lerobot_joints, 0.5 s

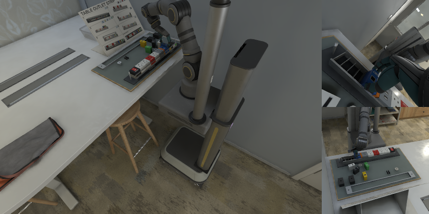R joints 18 24 -3 85 -12 106 160, 368 -164 1075, 0 -1 -100, -100 1 0, 40, tips 13 13 104, 18 65 105, 3 65 105. Torso joints 585. Base. Camera -225 619 1607, 42 -48 -77, -80 -60 -6
{"j1.pos": 17.9, "j2.pos": 23.8, "j3.pos": -2.8, "j4.pos": 85.3, "j5.pos": -11.9, "j6.pos": 105.7, "j7.pos": 160.1, "grip.pos": 49, "thumb_x.pos": 13.0, "thumb_y.pos": 12.8, "thumb_z.pos": 104.4, "index_x.pos": 18.2, "index_y.pos": 64.7, "index_z.pos": 105.1, "middle_x.pos": 3.1, "middle_y.pos": 65.4, "middle_z.pos": 104.9, "t1.pos": 584.8, "forward.pos": 0.0, "left.pos": 0.0, "turn_left.pos": 0.0}

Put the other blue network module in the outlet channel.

{"j1.pos": 17.7, "j2.pos": 25.1, "j3.pos": -3.0, "j4.pos": 87.3, "j5.pos": -11.6, "j6.pos": 102.4, "j7.pos": 160.7, "grip.pos": 30, "thumb_x.pos": 16.0, "thumb_y.pos": 50.3, "thumb_z.pos": 91.4, "index_x.pos": 17.1, "index_y.pos": 39.6, "index_z.pos": 98.1, "middle_x.pos": 3.6, "middle_y.pos": 50.9, "middle_z.pos": 100.8, "t1.pos": 584.5, "forward.pos": 0.0, "left.pos": 0.0, "turn_left.pos": 0.0}
